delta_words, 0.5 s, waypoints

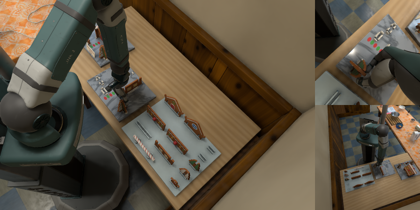R -84 919 482, 39 80 -46, -53 60 59, 5, tips 20 26 125, 20 49 107, 6 44 68. Base. Camera 998, 7 89 45, 100 -8 0

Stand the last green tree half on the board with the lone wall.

R left 2 up 14 away 2 ccw 1 open 18t495482499i500500500m500500501 B500500500
